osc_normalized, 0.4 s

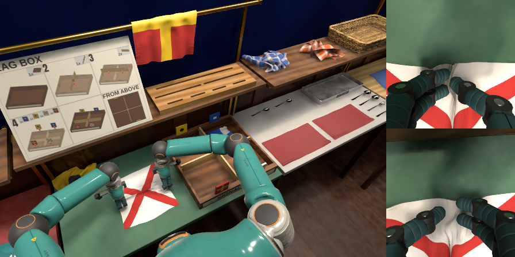R 519 -113 804, 0 1 -100, -100 1 0, 13, tips 0 -15 144, 12 15 146, -12 15 146. L 522 92 798, 2 -1 -100, 100 -1 2, 0, tips 0 7 146, 12 -8 147, -12 -8 147. Base. Camera -80 83 1795, 61 -35 -71, -48 -88 2

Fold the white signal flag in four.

[0.001, 0.004, 0.046, 0.000, 0.000, 0.000, 0.38, 0.000, -0.031, 0.000, 0.000, 0.000, 0.000, 0.000, 0.000, 0.000, 0.000, 0.000, 0.000, 0.000, 0.000, 0.000, 1.00, 0.000, 0.000, 0.000, 0.000, 0.000, 0.000, 0.000, 0.000, 0.000, 0.000, 0.000, 0.000]
